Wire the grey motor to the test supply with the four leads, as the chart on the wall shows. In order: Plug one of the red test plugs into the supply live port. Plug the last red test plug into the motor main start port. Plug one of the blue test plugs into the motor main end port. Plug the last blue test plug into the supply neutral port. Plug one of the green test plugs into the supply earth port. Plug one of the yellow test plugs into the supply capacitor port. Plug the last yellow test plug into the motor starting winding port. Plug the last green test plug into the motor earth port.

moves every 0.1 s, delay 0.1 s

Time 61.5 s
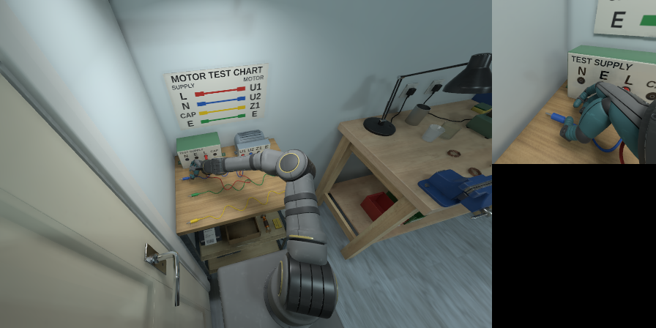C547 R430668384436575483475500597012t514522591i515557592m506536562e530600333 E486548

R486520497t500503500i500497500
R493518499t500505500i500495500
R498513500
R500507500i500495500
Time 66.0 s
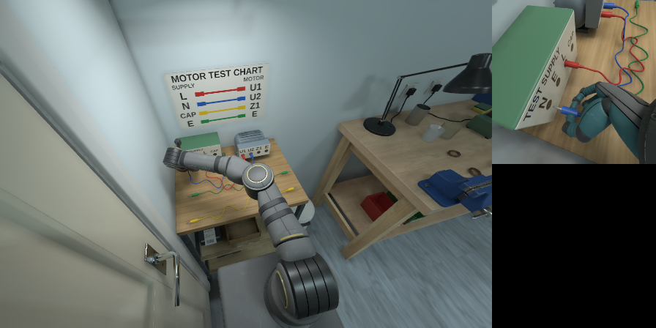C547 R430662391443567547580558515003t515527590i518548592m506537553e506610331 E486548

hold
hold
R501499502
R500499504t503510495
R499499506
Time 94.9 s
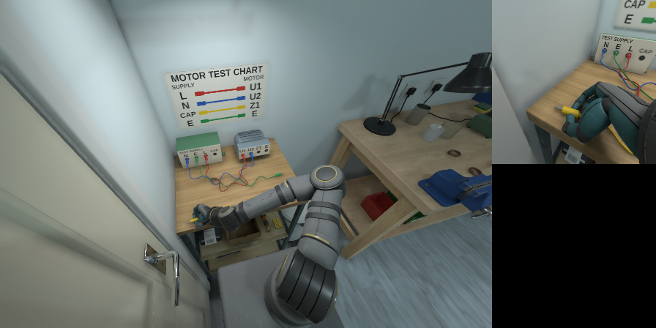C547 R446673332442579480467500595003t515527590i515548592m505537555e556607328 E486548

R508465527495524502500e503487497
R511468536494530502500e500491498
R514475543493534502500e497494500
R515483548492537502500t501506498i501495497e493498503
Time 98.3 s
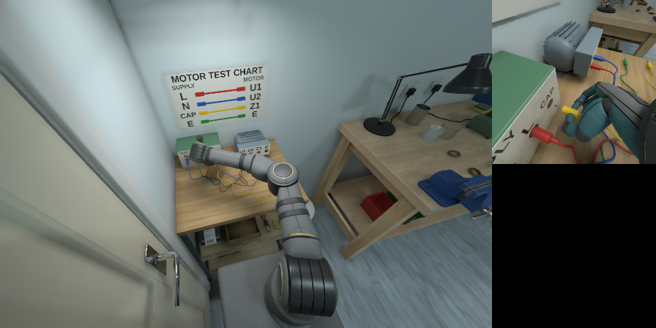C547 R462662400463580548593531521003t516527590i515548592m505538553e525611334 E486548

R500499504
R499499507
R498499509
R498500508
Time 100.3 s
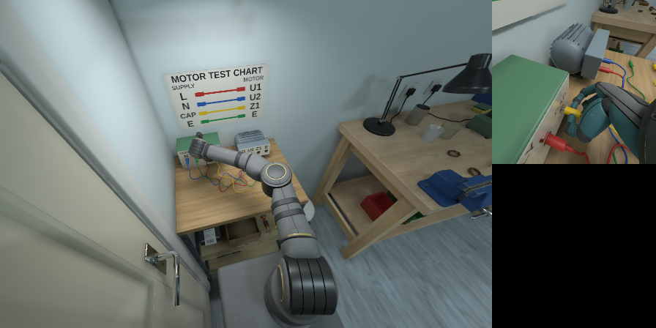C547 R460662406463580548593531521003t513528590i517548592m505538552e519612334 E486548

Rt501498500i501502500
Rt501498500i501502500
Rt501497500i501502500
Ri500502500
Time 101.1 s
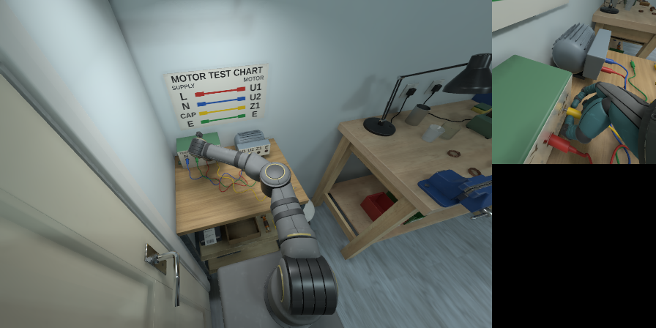C547 R460662406463580548593531521008t515524591i517553592m505537556e519612334 E486548

Ri498500500m500501504
Rm500500503
Rm500500504
hold
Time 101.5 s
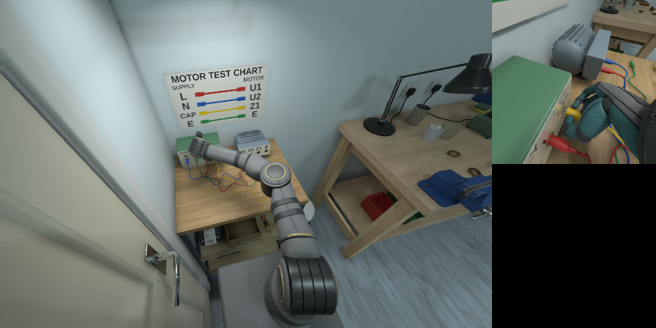C547 R460662406463580548593531521008t515525590i515554592m505537559e519612334 E486548

R502501494m500500504
R504501486m500500504
R504500480
R503498479m500500501
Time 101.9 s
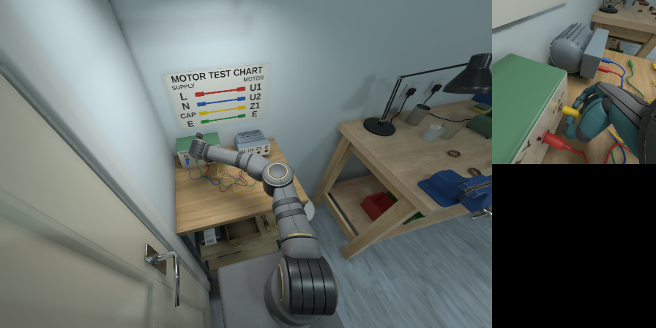C547 R461662403463580548593531521008t515525590i515554592m505537563e522611334 E486548

R499497484m500500499
R496497491
R495498497
R496498501
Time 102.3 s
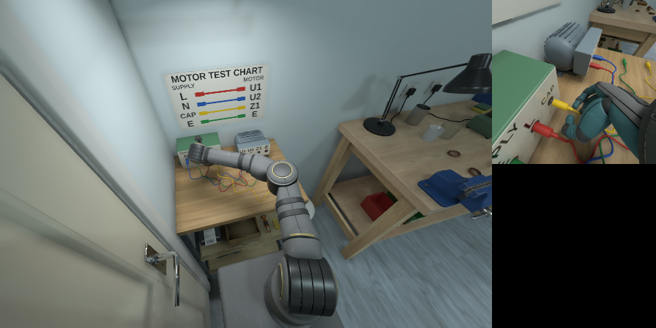C547 R460661399463580548593531521008t515525590i515554592m506537562e524610334 E486548

R498499505
R498499508e493506500
R498500510i499500499e491505500
R497500511
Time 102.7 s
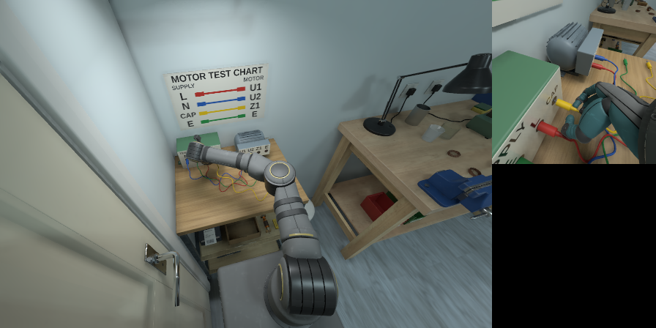C547 R459661401463580547593531521008t515525590i515554591m506537562e522611334 E486548

R497499512
R498499512t500501500
R498500510t500504500i500496501
R499500509
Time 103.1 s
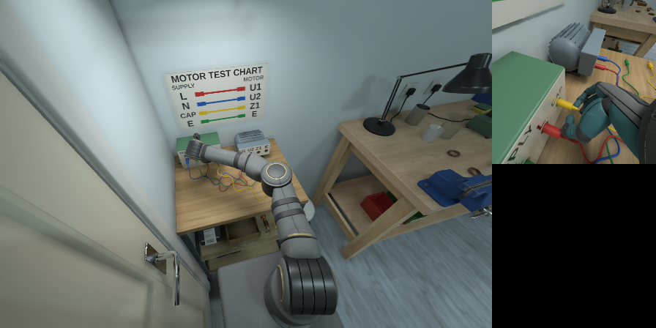C547 R459661403463580547593531521007t515526590i515555591m506537562e519612335 E486548

R501501509
R502502509
R504502509t500501500i500496501
R505502508t500496500i500496501
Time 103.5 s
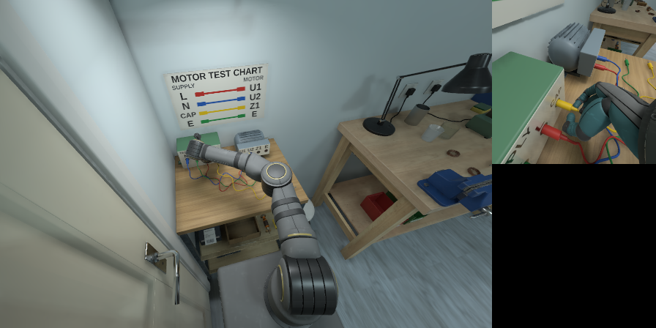C547 R459661403463580548593531521003t515529590i515552591m506537562e520612335 E486548

R504502508i500496501
R503501508i500497501
Ri500497501
Ri500497502
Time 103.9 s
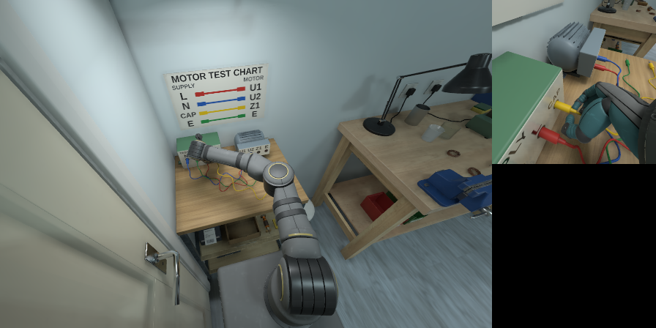C547 R460662403463580548593531521005t515525590i516548590m506537562e521612335 E486548

hold
Ri500497501
Ri500496501
R500500506
R500500502
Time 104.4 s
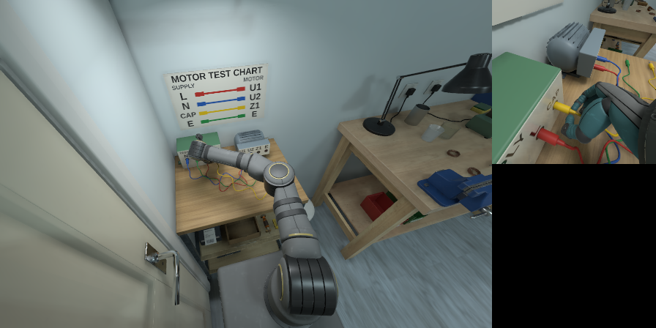C547 R461662403463580548593531521004t515525590i516546591m506537562e522612335 E486548

R500500500i501496500
R500500499t500503500i500501500
R500500499t500498500i498514500
Rt500497500i498518499
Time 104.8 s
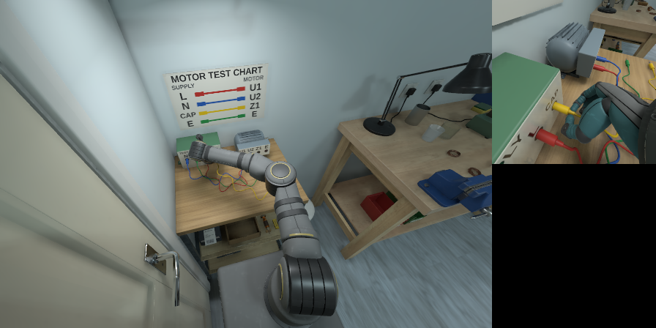C547 R461662402463580548593531521002t515526590i516544591m506537562e523611334 E486548

hold
Ri500504500
Ri500498501
hold
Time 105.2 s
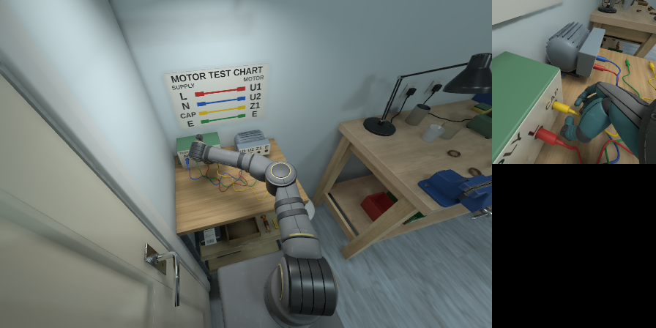C547 R461662402463580548593531521013t515523590i514560591m506537562e523611334 E486548

hold
Ri500499500
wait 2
R501498498
R503497496
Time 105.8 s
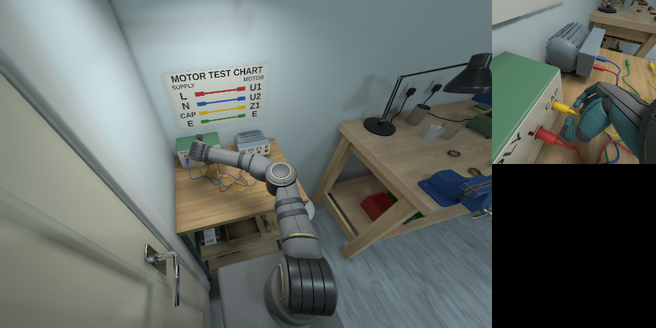C547 R461662402463580548593531521012t515522590i514557592m506537562e523611334 E486548

R505492492500498499500
R507486487499496496500
R511479481498491492500
R517475477496487488500
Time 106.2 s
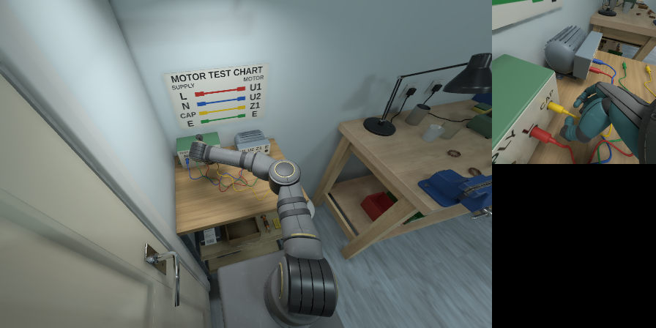C547 R463658398464581546593528525012t515522590i514557592m506537562e527608334 E486548

R525476476495481484500e528481497
R532481477494477480500e532481495
R538487480493473477500e537481492
R542492482493472476500e536480490
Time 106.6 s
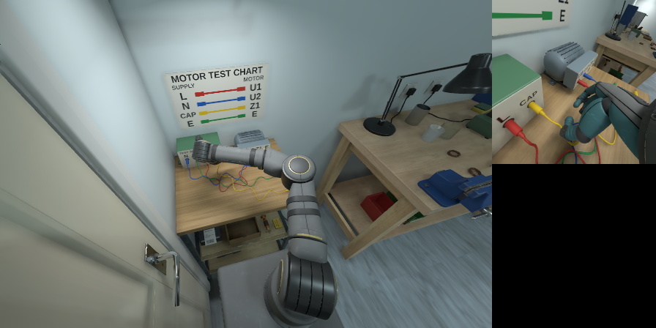C547 R473652390472590533588511546012t515522590i514557592m506537562e537602333 E486548

R544496483493471475500e538480487
R545498482493471475500e537479484
R546498482492471474500e536480482
R546499482492471474500
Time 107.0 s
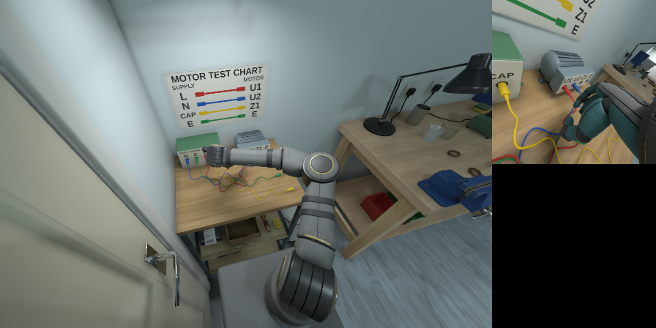C547 R488651384490598519568492573012t515522590i514557592m506537562e550595328 E486548

R546501482492471474500
R545505482492471475500
R546510482493471475500
R546514481493471475500e530486472
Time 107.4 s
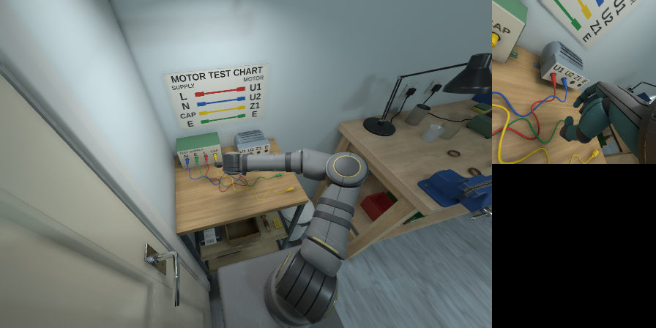C547 R504652377514598512536484592012t515522590i514557592m506537562e561588320 E486548

R546517481493471475500e529487470
R546518480492471475500e526487469
R547519480492471475500e522485467
R547520480492472475500e519483466
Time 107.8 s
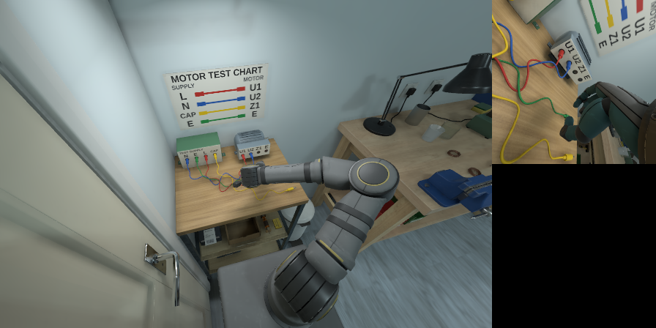C547 R520658371538592513499486599012t515522590i514557592m506537562e570584310 E486548

R543519481493474477500e515484468
R537516483494476480500e511486471
R528512487495482485500
R520508491497488490500
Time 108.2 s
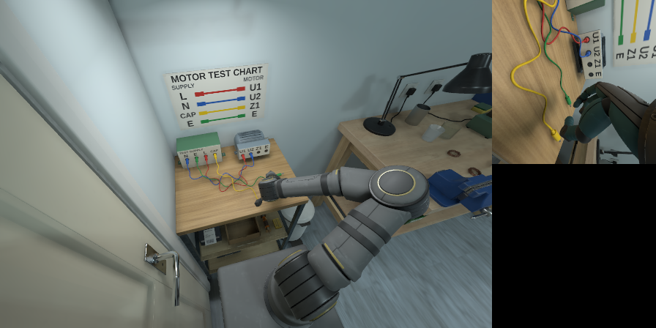C547 R533663366554581520469497595012t515522590i514557592m506537562e574579300 E486548

R511505496498494494500
hold
hold
hold
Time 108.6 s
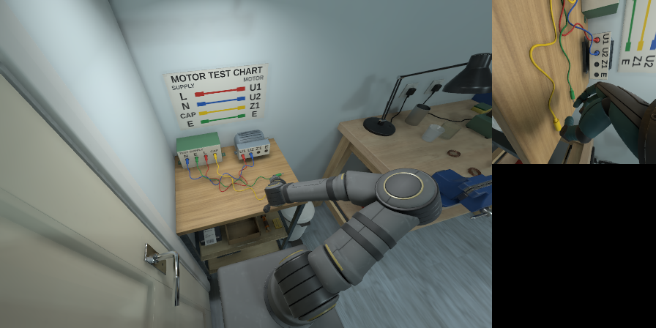C547 R536664364558579522464500593012t515522590i514557592m506537562e574578298 E486548

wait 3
R500500501
hold
hold
R504502502
R509504504
R519508508
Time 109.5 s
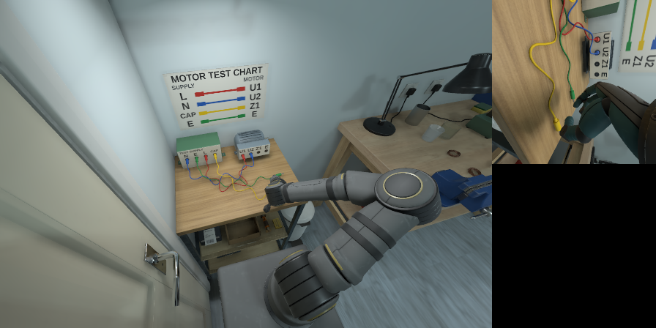C547 R537665365557579522464500593012t515522590i514557592m506537562e574578298 E486548

R525511511e510508493
R526516511500501500500
R523519509
R515521506
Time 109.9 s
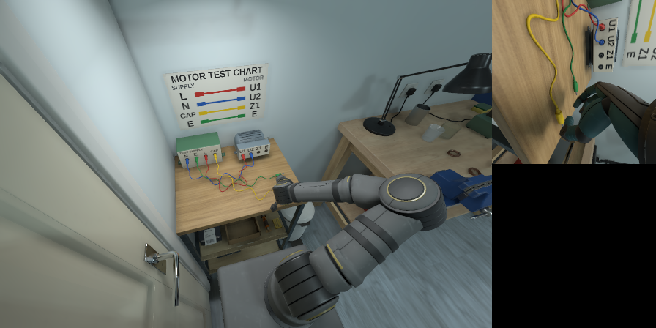C547 R545669368558579521465500594012t515522590i514557592m506537562e577581297 E486548

R508520503t500502500i500497500
R503515502t500504500i500495500
R501510501t500504500i501495500
R500505500t500503500i501495500
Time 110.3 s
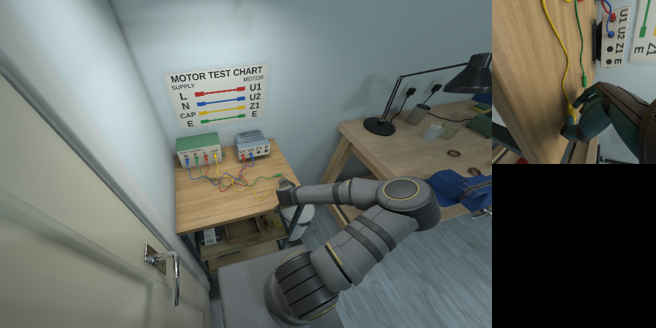C547 R547675369558579521465500594008t515525590i515553592m506537562e579585299 E486548

Rt500502500i501495500
Rt500502500
Rt500502500i500495500
Rt500498500i500499500
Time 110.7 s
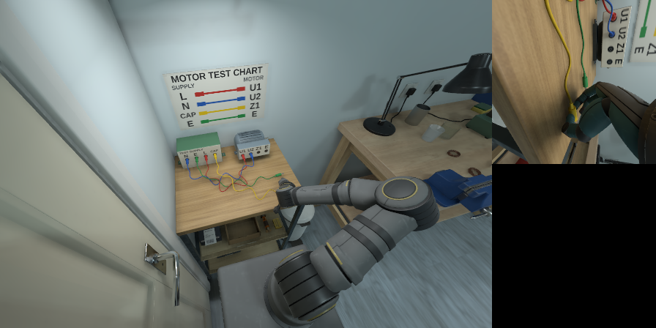C547 R547675369558579522465500594004t514527590i515550592m506537562e579585299 E486548

Rt501501498i501496498m500500499
Rt501505497i501493496m500500497
Rt501508496i502491495
Ri501493497m500500497
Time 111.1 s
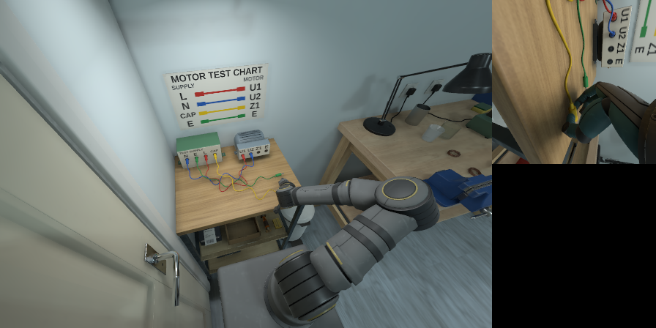C547 R547675369558579522465500594003t515527589i515549590m506537560e579585299 E486548

Rt501508497i502492497m500500497
R500500500e503503498
R500499500m500500497e503502498
R498493501500498501500t501508497i501491496
R496485503500494501500
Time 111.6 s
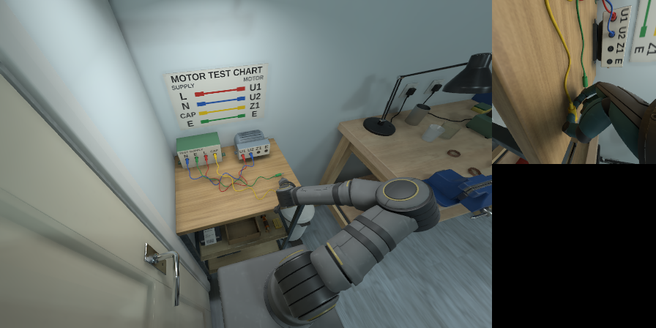C547 R547675369558579522465500594003t515528590i517549591m506537556e579585298 E486548

R493474507500488502500t501507497i500493496m500500498
R488466511500481503500t501505499i499495498m500500498e494472475
R484466514500474504500t501504499i499496498e493473473
R480471518500469504500m500501499e494480478
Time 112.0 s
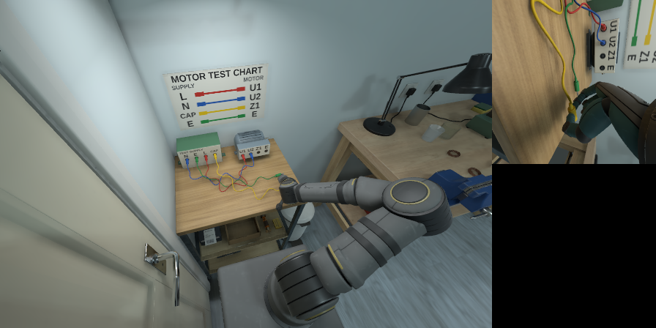C547 R544667372552580530452499588003t515527590i516548592m506537554e577577292 E486548

R477478520500466505500t501505498i501495498m500501499e495487488
R475484522500464505500t501507497i501494497e496494498
R475488523500463505500i501493496
R475491523500463505500t500508496i501492496
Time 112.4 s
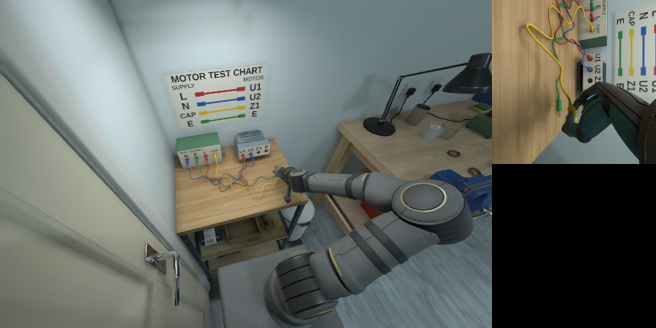C547 R536660379533582546423496563003t515527590i515548592m506538553e575574290 E486548

R474492524500463506500t501509495i502492495
R474492524500463506500
R474492525500463506500t501509496
R474493525500463505500
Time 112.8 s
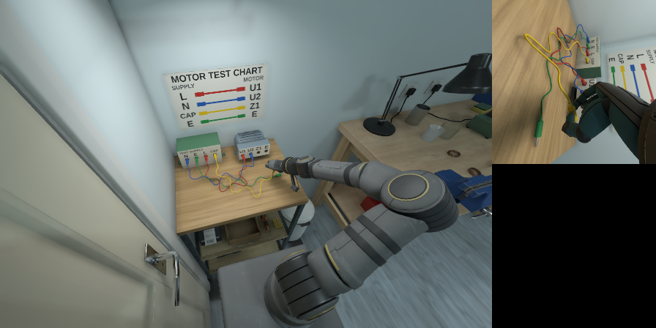C547 R527657387506584555404490526003t515528590i516548591m506538553e573575298 E486548

R476497525499465505500
R479503526499468505500
R483510526499473504500
R487515526500479503500
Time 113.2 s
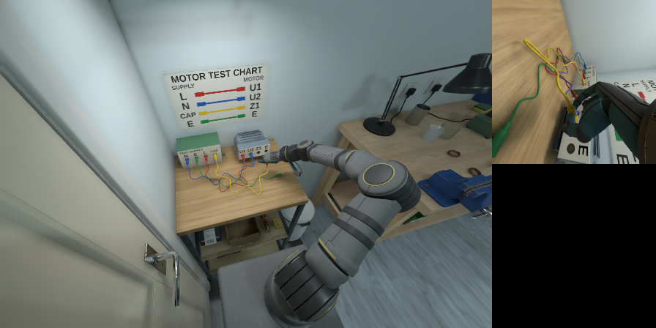C547 R518656395480583551402485487003t515528590i516548591m506538553e569585312 E486548

R491516521500486502500
R495512516500492501500
R497507509
Rt501506498i500494497
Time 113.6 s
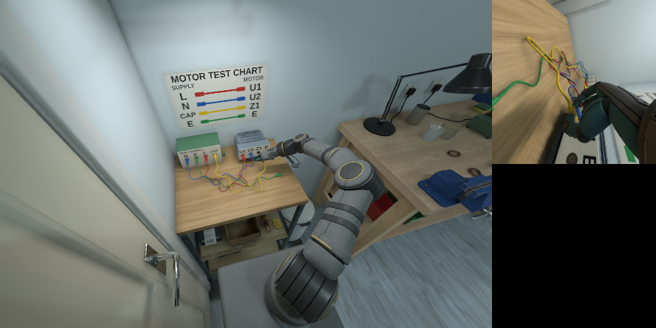C547 R515661402470583547406482471003t515528590i516548591m506538553e565594320 E486548

Rt501503499i500496498
hold
hold
R500500505t500504498
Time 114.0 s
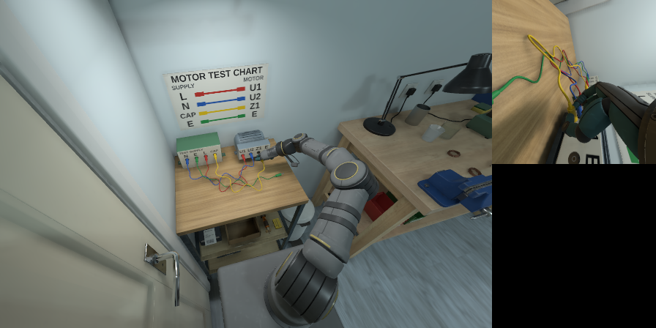C547 R514661402470583547406483471004t516527590i516548592m506538553e565595320 E486548

R500500508
R500500508
hold
hold
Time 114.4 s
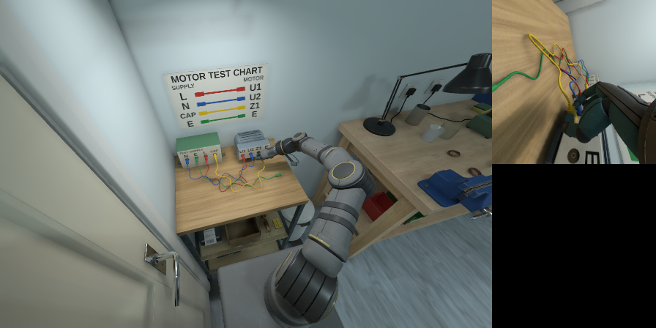C547 R514661404470583547406482471004t515527590i516548592m506538553e563596321 E486548

hold
R500498502
R500497504
R499498505
R499499504
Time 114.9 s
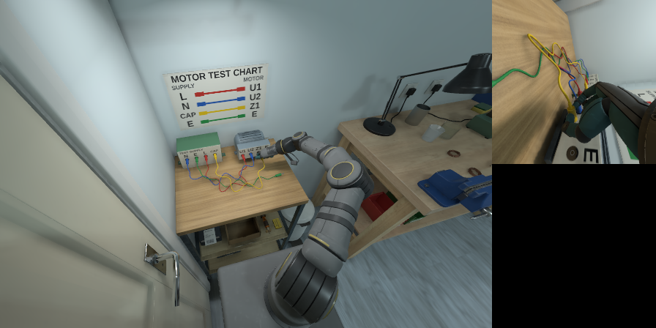C547 R514661405470583547406483471004t515527590i516548592m506538553e563596322 E486548

R499500504
R499499505
R499499506
R498499506
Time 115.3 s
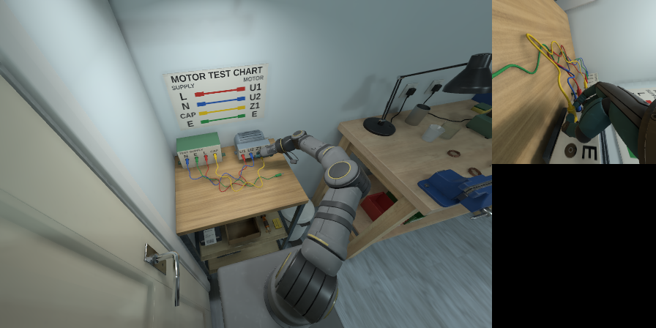C547 R514661407470583547406482471004t515527590i516548591m506538553e561597323 E486548

R499500505
Ri500496498
Rt500505499i500495498
R500500502t500506498
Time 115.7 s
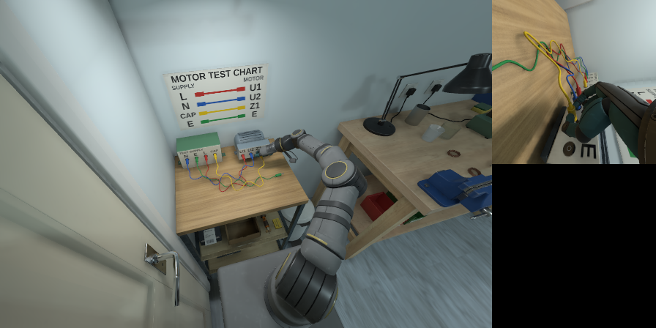C547 R514661408470583547406482470004t515527590i516548591m506538553e561598324 E486548

Rt500507498i501493497
Rt500508497i501492496
R500500503t501509496i502491495
R499500506
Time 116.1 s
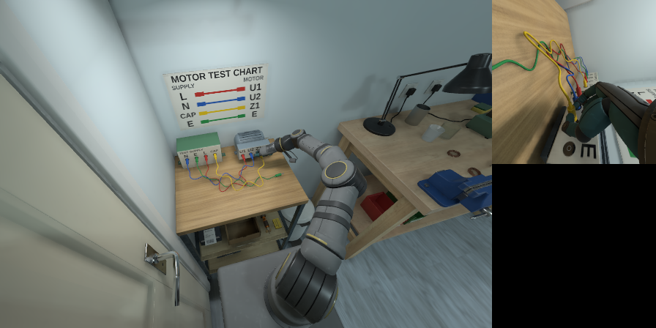C547 R514661408470583547406483470003t515528590i515549592m506538553e561598324 E486548

R498501507t500509496
R497501508
R497501507t499504498i500495497
Rt499500500i499500500
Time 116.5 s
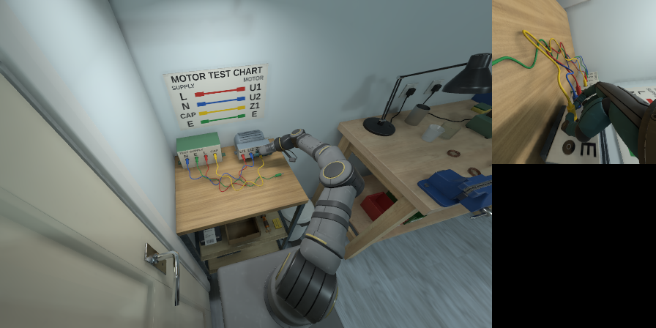C547 R513661410470583547406483471003t516528590i516549592m506538553e559599325 E486548

Rt500499500i500501500
R500500502t500498500i500502500
Rt500497500i500502500
Ri500502500
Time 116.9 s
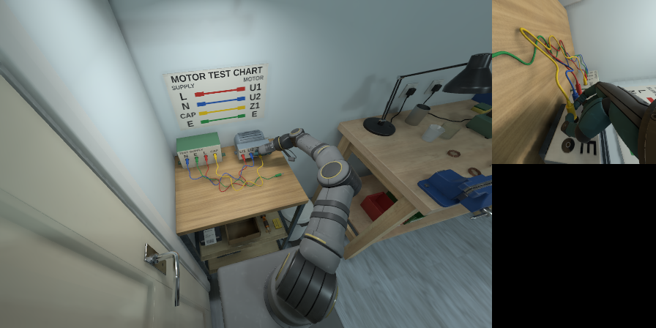C547 R513661410470583547406483471005t516526590i516550592m506538553e559600325 E486548

Ri500502500
Rt499500500i500503500m500499502
Rm500500505
Ri499501500m500500505
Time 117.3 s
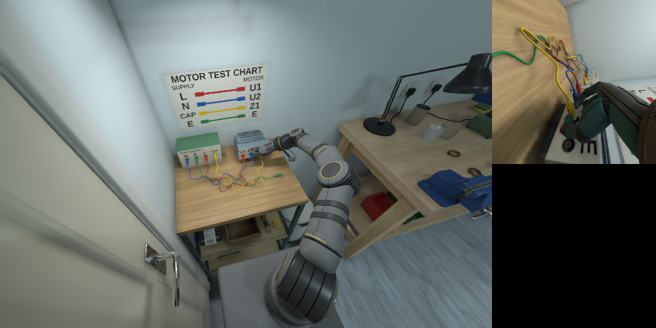C547 R513661410470583547406483471008t516525590i515554592m506537555e559600325 E486548

Rm500500505
Rm500500504
Rm500499504
hold
hold
